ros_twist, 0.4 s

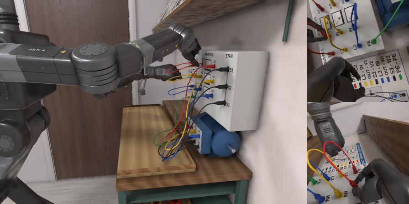R 684 37 354, 64 33 -69, -1 91 42, 2, tips 13 34 124, 16 56 126, 6 45 62, -10 43 56, -22 42 51. L 649 209 261, 74 60 -30, -67 71 -23, 10, tips 15 -29 124, 15 -65 125, 7 -44 74, -10 -40 66, -21 -39 59. Base. Camera 415 -754 418, 11 96 -28, 99 -11 -1

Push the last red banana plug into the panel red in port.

right_twist: {linear: {x: -0.003, y: 0.001, z: 0.000}, angular: {x: 0.00, y: 0.00, z: 0.00}}
right_gripper: {position: 0.000}
right_thumb: {thumb_x: 0.000, thumb_y: 0.000, thumb_z: 0.000}
right_index: {index_x: 0.000, index_y: 0.000, index_z: 0.000}
right_middle: {middle_x: 0.000, middle_y: 0.000, middle_z: 0.000}
right_ring: {ring_x: 0.000, ring_y: 0.000, ring_z: 0.000}
right_little: {little_x: 0.000, little_y: 0.000, little_z: 0.000}
left_twist: {linear: {x: -0.001, y: -0.001, z: 0.001}, angular: {x: 0.00, y: 0.00, z: 0.00}}
left_gripper: {position: 0.010}
left_thumb: {thumb_x: 0.000, thumb_y: 0.000, thumb_z: 0.000}
left_index: {index_x: 0.000, index_y: 0.000, index_z: 0.000}
left_middle: {middle_x: 0.000, middle_y: 0.000, middle_z: 0.000}
left_ring: {ring_x: 0.000, ring_y: 0.000, ring_z: 0.000}
left_little: {little_x: 0.000, little_y: 0.000, little_z: 0.000}
cmd_vel: {linear: {x: 0.000, y: 0.000}, angular: {z: 0.000}}
